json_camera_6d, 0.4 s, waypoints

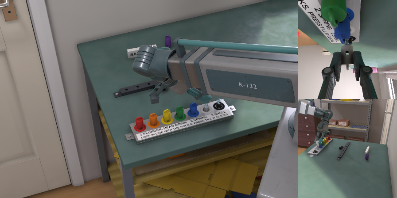R 162 -13 1465, 73 39 57, -22 -65 73, 21. Base. Camera 1059, -5 -74 -67
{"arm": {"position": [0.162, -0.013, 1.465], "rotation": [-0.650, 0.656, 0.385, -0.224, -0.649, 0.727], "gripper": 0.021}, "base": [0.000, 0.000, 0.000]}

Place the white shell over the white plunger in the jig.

{"arm": {"position": [0.163, -0.010, 1.468], "rotation": [-0.646, 0.668, 0.370, -0.251, -0.644, 0.723], "gripper": 0.000}, "base": [0.000, 0.000, -0.001]}
